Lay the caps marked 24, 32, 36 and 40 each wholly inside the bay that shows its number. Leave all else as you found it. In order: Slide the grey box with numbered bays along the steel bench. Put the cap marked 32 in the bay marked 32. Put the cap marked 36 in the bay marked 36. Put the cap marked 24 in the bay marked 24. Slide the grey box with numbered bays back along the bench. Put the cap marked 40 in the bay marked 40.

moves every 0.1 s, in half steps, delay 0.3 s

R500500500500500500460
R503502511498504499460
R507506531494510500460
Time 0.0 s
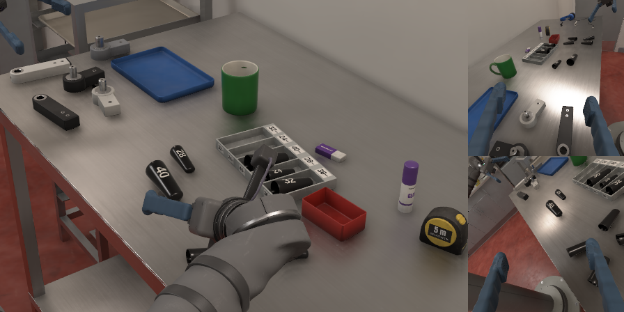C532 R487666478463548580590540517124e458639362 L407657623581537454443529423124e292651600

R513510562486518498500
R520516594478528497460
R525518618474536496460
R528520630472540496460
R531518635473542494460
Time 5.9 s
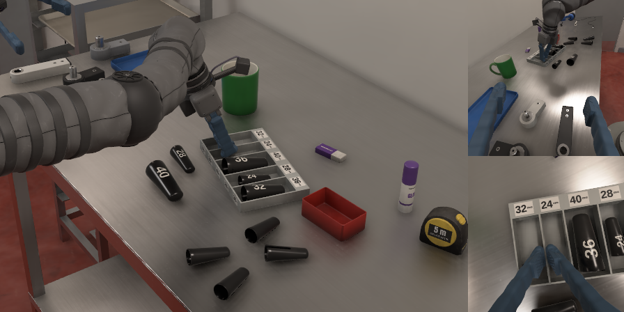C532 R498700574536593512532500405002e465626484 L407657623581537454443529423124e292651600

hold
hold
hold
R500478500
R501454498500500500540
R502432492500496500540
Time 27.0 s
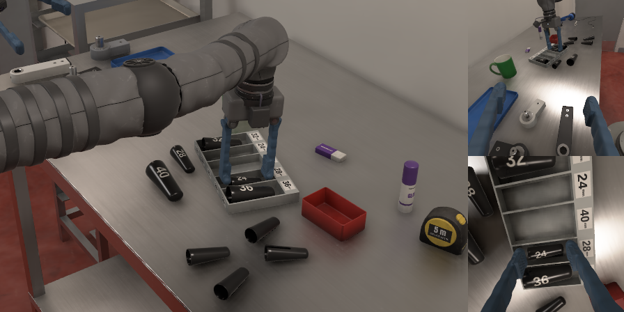C532 R507698548493600498595507530064e471619478 L407657623581537454443529423124e292651600

hold
hold
R500502500500500500490
hold
hold
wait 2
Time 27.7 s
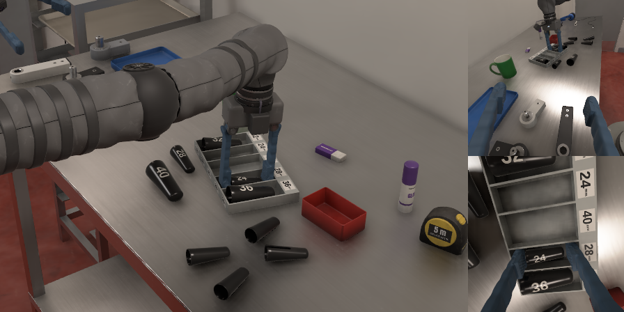C532 R507700548494600498595507530064e471620478 L407657623581537454443529423124e292651600

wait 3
R500480500
R499456502
R497430510502500501500
R491420524508500500500
R481436557520500502500
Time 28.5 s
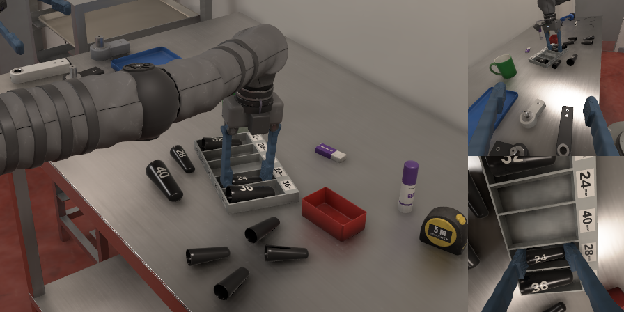C532 R507699548494600498595507530058e472619477 L407657623581537454443529423124e292651600

R472462586532502503500
R467488603541502504500
R468504601541502502500
R475520576531502501500
R486534546
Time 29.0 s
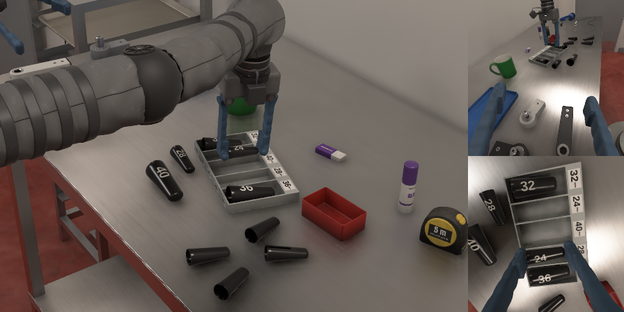C532 R504686558493599510595504530058e472614477 L407657623581537454443529423124e292651600

R493530523
hold
hold
hold
hold
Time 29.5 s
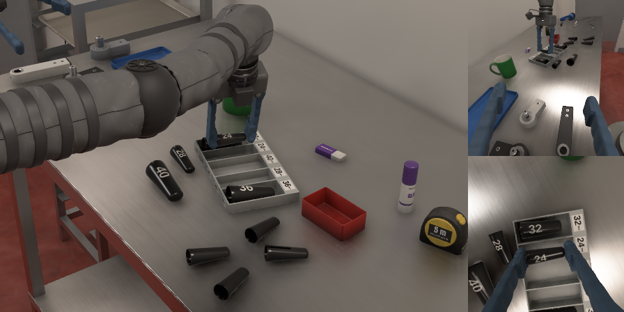C532 R500691570492596526596500530058e471620478 L407657623581537454443529423124e292651600

R501514498
R501528498
R500534500
R498530499
R499520502
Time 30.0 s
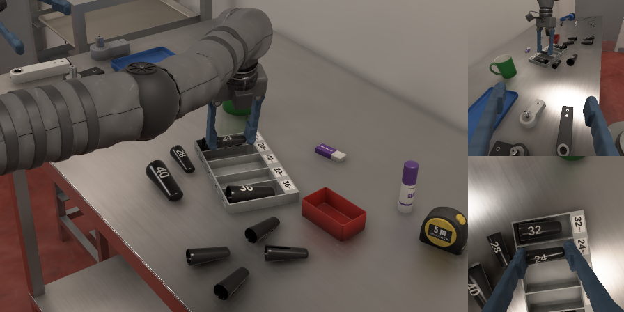C532 R500693570492596526596500530058e471621478 L407657623581537454443529423124e292651600

R500514500502500501510
R500508500502500501506
hold
hold
hold
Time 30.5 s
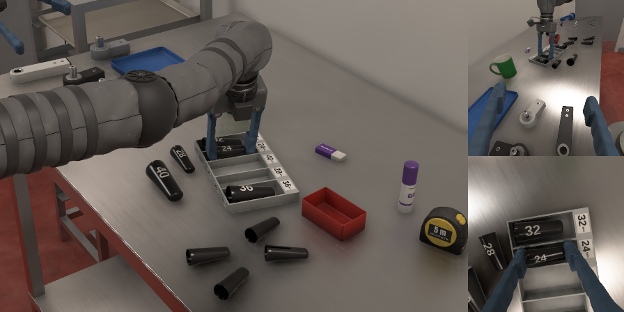C532 R500697570492596527596500530058e470624478 L407657623581537454443529423124e292651600

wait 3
R500476500
R501454498500502500460
R500440492500510500460
R502444486500520500460
R503460484500532500500e527484458
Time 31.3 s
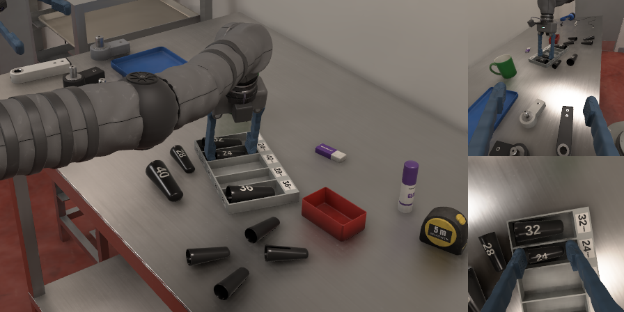C532 R500696570492596527596500529065e471622477 L407657623581537454443529423124e292651600

R503476484502540501500
R504490487502546499467
R504494487502550499500
R503496484502550499500
R503498482502550501500
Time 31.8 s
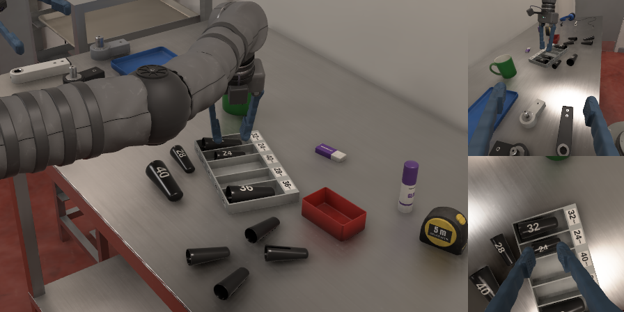C532 R500687567498596528599499511025e477618469 L407657623581537454443529423124e292651600

R504500480502550501500
R504500480502550499500
R504500480502550499500
R504500480502550499500
R504500480502550499500
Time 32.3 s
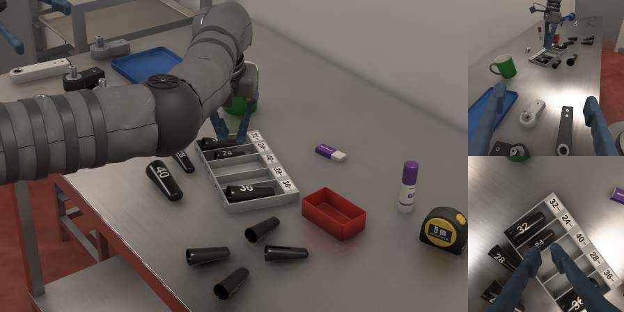C532 R501686564509595529597499474016e480618463 L407657623581537454443529423124e292651600

R504500480502550499500
R502500480502550501500
R504502480502550501500
R504502480502550499500
R503502482501550498500
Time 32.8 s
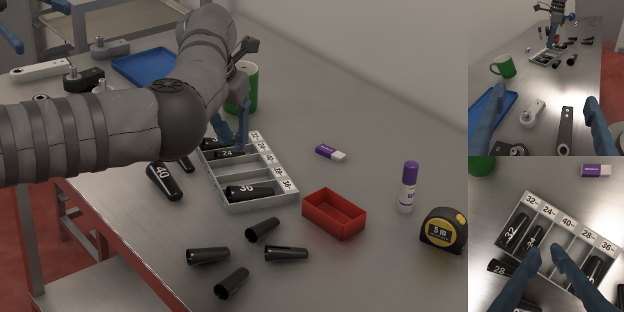C532 R502686560520595525581499442016e481617460 L407657623581537454443529423124e292651600

R503502484501550498500
R502502486501550498500
R502502486502550499500
R502504486502548499500
R501516482502536501500
